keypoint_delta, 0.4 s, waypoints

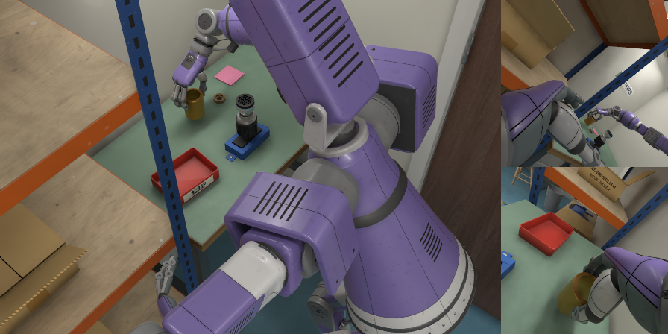R -192 1077 1145, 0 100 1, -71 0 -70, 50, tips 15 15 124, 24 80 125, 6 80 125, -10 40 60. L -126 939 517, 47 3 88, 88 8 -47, 96, tips 15 12 123, 21 -106 124, 4 -106 125, -13 -107 122. Base. Camera 1170, -2 77 64, 100 3 0

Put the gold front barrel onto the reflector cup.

R537410479481500496520500501t501516498i499490499m500492499r500501497 L500500500 B500500500
